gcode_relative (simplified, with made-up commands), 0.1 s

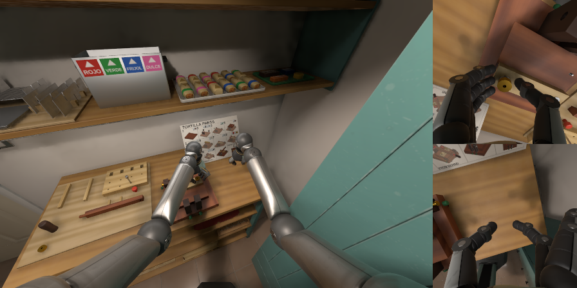R 701 -132 173, 30 -4 -95, 14 -99 8, 27, tips 0 -23 145, 23 101 130, 0 22 147, -23 101 131. L 632 103 114, 1 -1 -100, -68 73 -1, 34, tips 0 27 145, 23 -24 147, 0 -25 147, -23 -24 147. Base. Head 0 41. Camera 141 0 810, 75 0 -66, 0 -100 0

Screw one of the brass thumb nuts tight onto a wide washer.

T1 G91 G1 X0.0 Y0.0 Z0.0 A0.0 B0.0 C0.0 S27.2
T2 G91 G1 X1.4 Y-0.9 Z-0.1 A-0.2 B0.1 C12.5 S33.5
